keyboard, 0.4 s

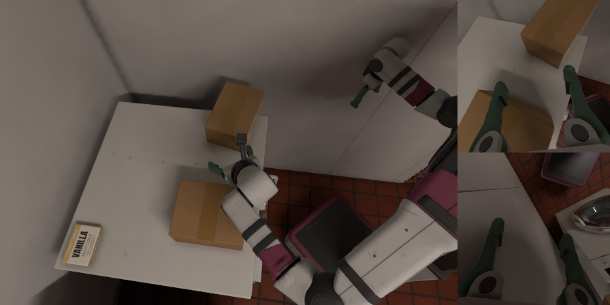R 478 829 650, 0 100 0, -80 0 -60, 100. L -12 703 340, -28 70 65, 91 -3 42, 100. Camera 1700, -2 89 46, 100 3 0

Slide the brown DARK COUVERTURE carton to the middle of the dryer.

L> d1 r1 s94 k5 q4 l2
